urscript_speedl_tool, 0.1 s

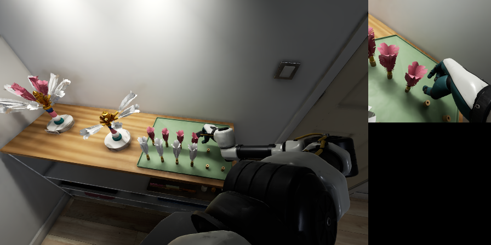R 101 662 519, -24 96 12, -4 -14 99, 13, tips 15 27 124, 15 67 126, 6 43 74, -10 41 65, -22 39 60. Base. Head -46 46. Camera 1551, 0 72 69, 100 0 0

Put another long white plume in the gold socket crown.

speedl(in_tool([-0.001, -0.186, 0.008, -0.03, 0.50, 0.62]), a=5)
rq_move(221)
set_thumb([0.000, 0.000, 0.000])
set_index([0.000, 0.000, 0.000])
set_middle([0.000, 0.000, 0.000])
set_ring([0.000, 0.000, 0.000])
set_little([0.000, 0.000, 0.000])
set_base([0.000, 0.000, 0.00])
set_head([0.00, 0.00])
